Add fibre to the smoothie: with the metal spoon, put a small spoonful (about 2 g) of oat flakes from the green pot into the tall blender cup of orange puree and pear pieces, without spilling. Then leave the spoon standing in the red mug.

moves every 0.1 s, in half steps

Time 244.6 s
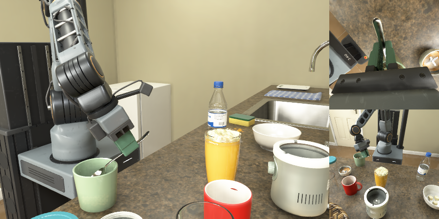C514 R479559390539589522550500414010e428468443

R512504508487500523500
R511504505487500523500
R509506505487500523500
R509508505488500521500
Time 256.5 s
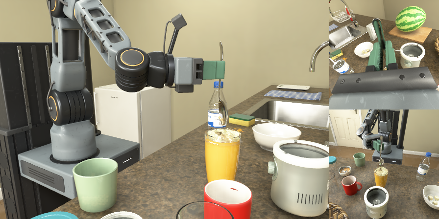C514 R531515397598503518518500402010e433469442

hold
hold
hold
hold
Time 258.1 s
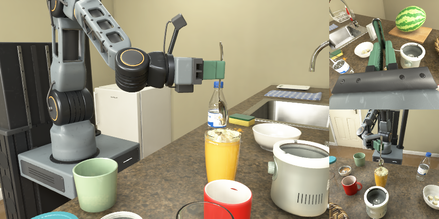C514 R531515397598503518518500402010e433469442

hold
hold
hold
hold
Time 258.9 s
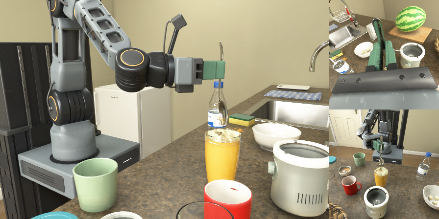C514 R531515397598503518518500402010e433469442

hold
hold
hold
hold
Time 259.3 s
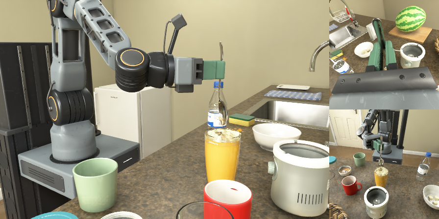C514 R531515397598503518518500402010e433469442

hold
hold
R500498500
R502494501502504501500
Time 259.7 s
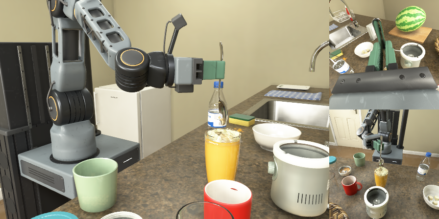C514 R531515397598503518518500402010e433469442

R503486497501508502500
R506480479502518509500
R507476454502528515500
R503484424503536518500
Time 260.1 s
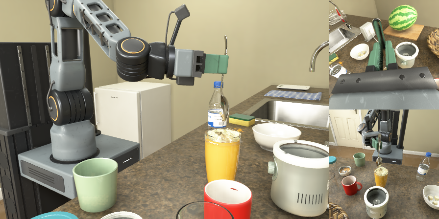C514 R532512392599510505505502400010e431468445

R500494400505540520500
R498506385505540520500
R495516380503540520500
R493524379503540520500
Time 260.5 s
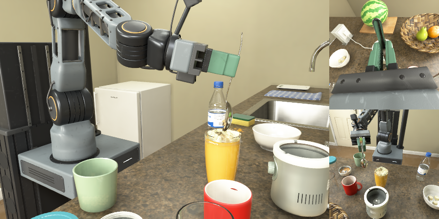C514 R532513368594524478476503403010e434469441

R494530386503538518500
R494544405504532516500
R497560430502526513500
R499576462500516508500
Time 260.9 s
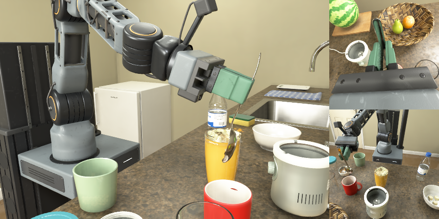C514 R531522348583536457454501411010e440473432

R498588487501508504500
R494590498
R493584502
R493574502499502502500
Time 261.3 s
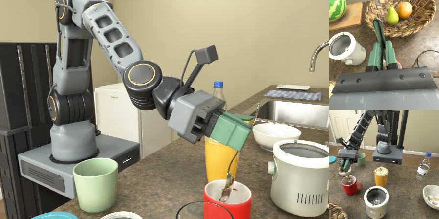C514 R530541347581538455451500413010e445476426

R495564503
R497548503501500502500
R498534501
R498520501
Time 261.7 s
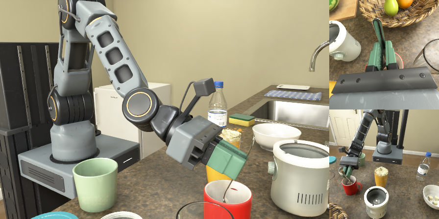C514 R529552347580539454451500413010e448478422

R499512502
hold
hold
hold
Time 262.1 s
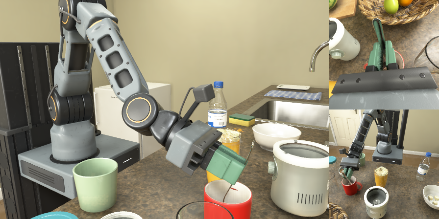C514 R529553348580539454451500413010e448479422

hold
hold
hold
hold
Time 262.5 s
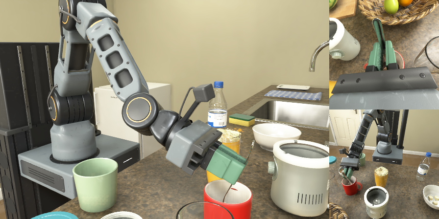C514 R529553348580539454451500413010e448479422

hold
hold
hold
hold
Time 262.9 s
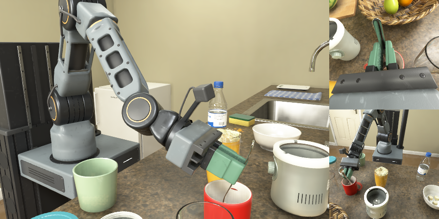C514 R529553348580539454451500413010e448479422

hold
hold
hold
hold
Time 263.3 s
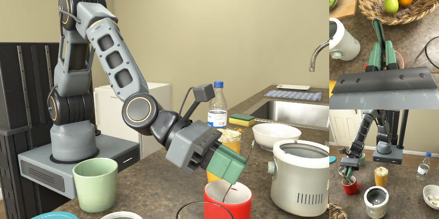C514 R529553348580539454451500413010e448479422

hold
hold
hold
hold
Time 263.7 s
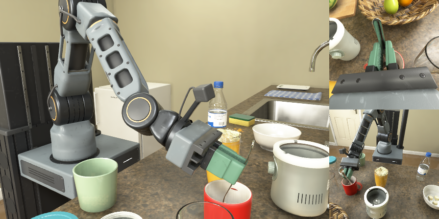C514 R529553348580539454451500413010e448479422

hold
hold
hold
hold
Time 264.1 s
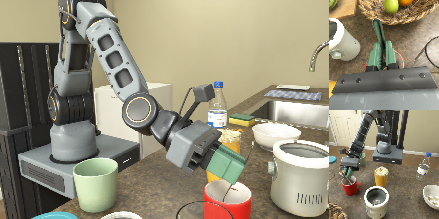C514 R529553348580539454451500413010e448479422

hold
hold
hold
hold
hold
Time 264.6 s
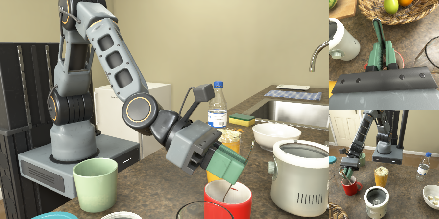C514 R529553348580539454451500413010e448479422

hold
hold
hold
hold
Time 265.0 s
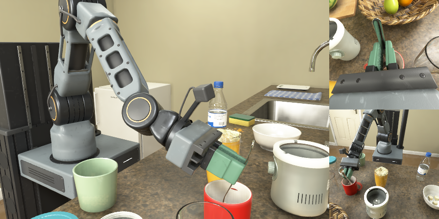C514 R529553348580539454451500413010e448479422

hold
hold
hold
hold
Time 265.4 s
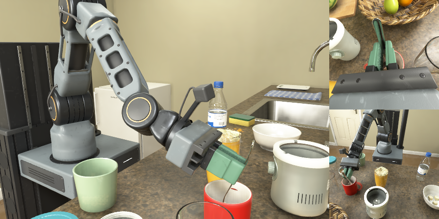C514 R529553348580539454451500413010e448479422

hold
hold
hold
hold
hold
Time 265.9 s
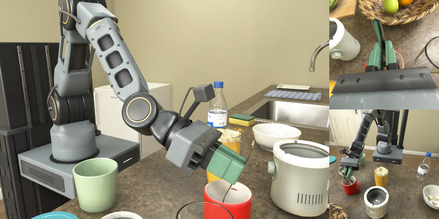C514 R529553348580539454451500413010e448479422

hold
hold
hold
R500500500500500500535
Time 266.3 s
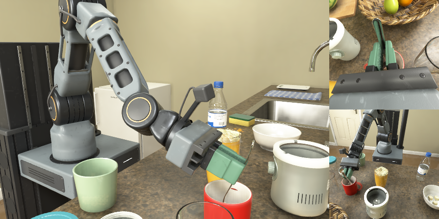C514 R529553348580539454451500413010e448479422

hold
hold
hold
hold
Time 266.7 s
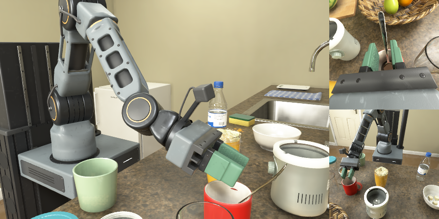C514 R529553348580539454451500413031e448479422

hold
hold
hold
hold
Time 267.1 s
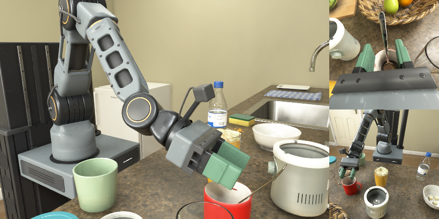C514 R529553348580539454451500413045e448479422

hold
hold
R495496503
R488490507
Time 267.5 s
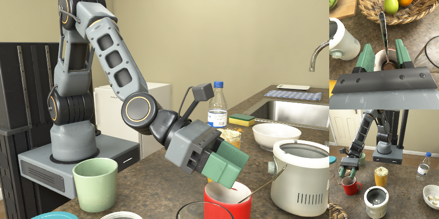C514 R528553348580539454451500413045e448479422

R477478514
R467464520
R465446519
R470430516
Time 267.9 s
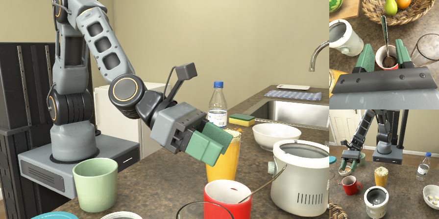C514 R522543352580539454450500413045e442474429

R480418513
R487410509
R493422504
R495446503
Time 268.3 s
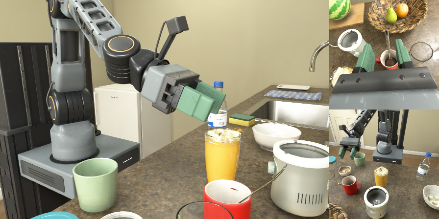C514 R519526353580539454450500413045e434470438

R498470499
R500488500
R500498500
hold
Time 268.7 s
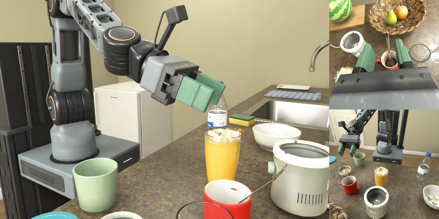C514 R519523353580539454450500413045e433469440

hold
hold
hold
hold
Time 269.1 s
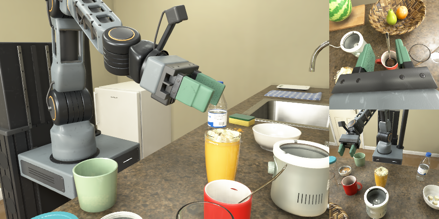C514 R519523353580539454450500413045e433469440

hold
hold
hold
hold
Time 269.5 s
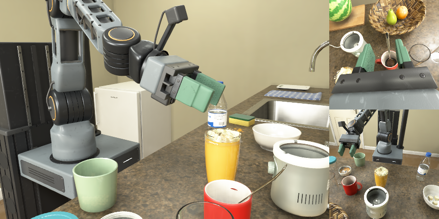C514 R519523353580539454450500413045e433469439

hold
hold
hold
hold
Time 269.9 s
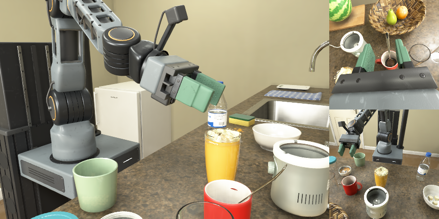C514 R519523353580539454450500413045e433469439

hold
hold
hold
hold
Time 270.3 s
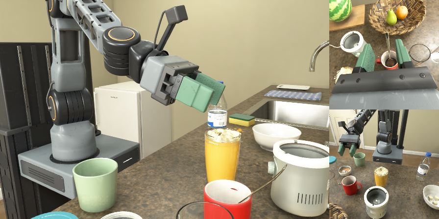C514 R519523353580539454450500413045e433469439

hold
hold
hold
hold
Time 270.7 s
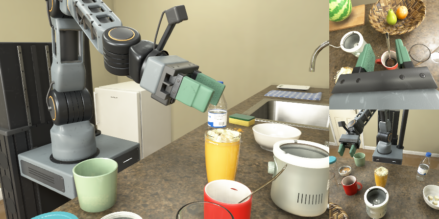C514 R519523353580539454450500413045e433469439

hold
hold
hold
hold
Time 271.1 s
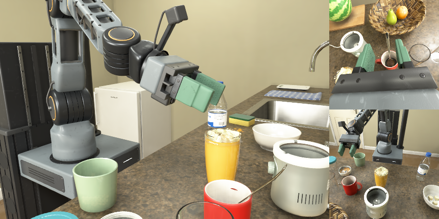C514 R519523353580539454450500413045e433469439

hold
hold
hold
hold
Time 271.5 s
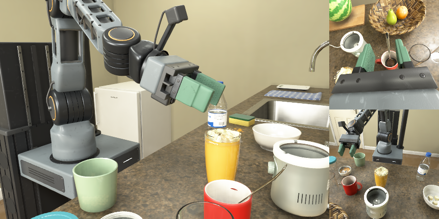C514 R519523353580539454450500413045e433469439

hold
hold
hold
hold
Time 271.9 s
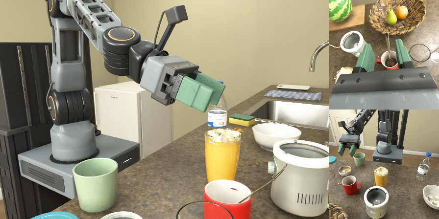C514 R519523353580539454450500413045e433469439

done
